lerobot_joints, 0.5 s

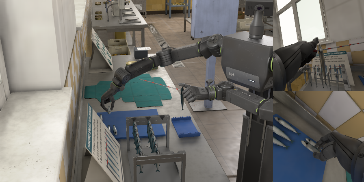R joints 47 62 -52 70 53 -55 45, 576 -511 75, -3 10 -99, 83 -55 -8, 13, tips 13 26 104, 20 52 105, 6 52 105, -8 34 48, -18 34 43. L joints 69 36 -88 129 -18 -69 118, 508 -28 286, 60 -60 -54, -73 -13 -67, 0, tips 45 -84 66, 19 -39 47, 4 -37 44, -11 -35 39, -24 -37 42. Torso joints 825. Base. Camera 1448 952 890, -54 -75 -39, -80 59 -2
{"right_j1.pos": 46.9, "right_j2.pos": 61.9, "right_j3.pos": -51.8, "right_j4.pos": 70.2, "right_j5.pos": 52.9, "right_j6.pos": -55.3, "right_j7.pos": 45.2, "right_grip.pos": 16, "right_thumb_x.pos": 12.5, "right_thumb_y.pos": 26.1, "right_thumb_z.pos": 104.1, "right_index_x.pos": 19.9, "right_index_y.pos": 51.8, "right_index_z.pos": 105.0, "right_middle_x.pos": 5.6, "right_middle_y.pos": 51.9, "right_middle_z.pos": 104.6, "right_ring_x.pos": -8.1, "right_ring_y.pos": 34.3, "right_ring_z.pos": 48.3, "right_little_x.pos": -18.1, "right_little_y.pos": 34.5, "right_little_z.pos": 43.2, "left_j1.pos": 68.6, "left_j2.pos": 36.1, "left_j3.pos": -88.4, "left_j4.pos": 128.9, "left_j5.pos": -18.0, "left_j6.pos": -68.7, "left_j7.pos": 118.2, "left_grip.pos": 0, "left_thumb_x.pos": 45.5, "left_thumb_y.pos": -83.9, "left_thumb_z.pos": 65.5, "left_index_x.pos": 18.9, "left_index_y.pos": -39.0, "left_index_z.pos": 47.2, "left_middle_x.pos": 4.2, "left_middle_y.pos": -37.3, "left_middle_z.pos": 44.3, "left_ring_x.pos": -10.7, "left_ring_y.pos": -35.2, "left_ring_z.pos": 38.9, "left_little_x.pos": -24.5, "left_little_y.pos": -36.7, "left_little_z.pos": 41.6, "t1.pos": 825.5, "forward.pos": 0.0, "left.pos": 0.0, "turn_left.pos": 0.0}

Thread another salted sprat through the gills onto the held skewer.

{"right_j1.pos": 51.5, "right_j2.pos": 60.0, "right_j3.pos": -40.6, "right_j4.pos": 61.7, "right_j5.pos": 89.6, "right_j6.pos": -72.3, "right_j7.pos": 25.1, "right_grip.pos": 0, "right_thumb_x.pos": 13.6, "right_thumb_y.pos": 37.1, "right_thumb_z.pos": 100.8, "right_index_x.pos": 19.0, "right_index_y.pos": 46.2, "right_index_z.pos": 103.3, "right_middle_x.pos": 5.1, "right_middle_y.pos": 47.8, "right_middle_z.pos": 103.2, "right_ring_x.pos": -8.1, "right_ring_y.pos": 35.3, "right_ring_z.pos": 47.3, "right_little_x.pos": -17.8, "right_little_y.pos": 34.6, "right_little_z.pos": 43.0, "left_j1.pos": 68.6, "left_j2.pos": 36.1, "left_j3.pos": -88.4, "left_j4.pos": 129.0, "left_j5.pos": -18.0, "left_j6.pos": -68.7, "left_j7.pos": 118.2, "left_grip.pos": 0, "left_thumb_x.pos": 45.4, "left_thumb_y.pos": -84.0, "left_thumb_z.pos": 65.4, "left_index_x.pos": 19.2, "left_index_y.pos": -41.0, "left_index_z.pos": 47.0, "left_middle_x.pos": 4.2, "left_middle_y.pos": -38.6, "left_middle_z.pos": 43.6, "left_ring_x.pos": -10.6, "left_ring_y.pos": -36.7, "left_ring_z.pos": 38.8, "left_little_x.pos": -24.6, "left_little_y.pos": -37.3, "left_little_z.pos": 42.1, "t1.pos": 825.5, "forward.pos": 0.1, "left.pos": 0.1, "turn_left.pos": 0.0}
